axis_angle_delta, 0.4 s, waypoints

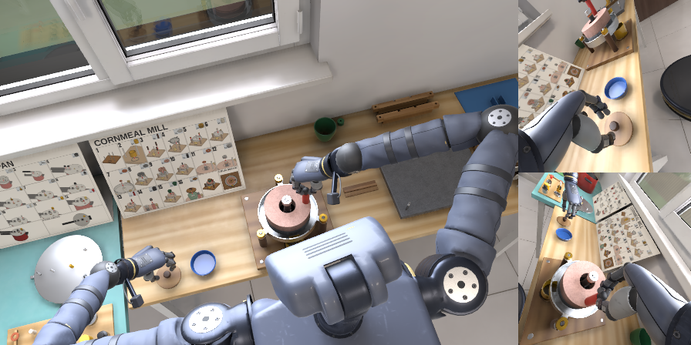R 440 -50 216, 0 0 -100, 49 87 0, 8, tips 15 34 124, 23 57 125, 7 57 124, -10 43 56, -22 41 51. L 357 406 65, 0 0 -100, -52 86 0, 33, tips 15 -23 124, 24 -71 125, 7 -71 125, -10 -40 66, -22 -39 59. Base. Camera -72 90 1307, 48 -2 -88, -21 -97 -9

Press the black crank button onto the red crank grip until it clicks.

right position: 0.0 -0.1 0.3; rotation: 0.28 -0.20 0.94 0.4; gripper: 0.0; thumb: 0.3 2.9 -1.3; index: -0.3 -1.6 -0.6; middle: -0.2 -1.3 -0.7; ring: 0.0 0.0 0.0; little: 0.1 0.0 0.1
left position: 0.1 0.0 0.1; gripper: 3.3; thumb: 0.0 -0.1 0.0; index: 0.0 0.0 0.0; middle: 0.0 0.1 0.0; ring: 0.0 0.0 0.0; little: 0.0 0.0 0.0
base: 0.0 0.0 0.0
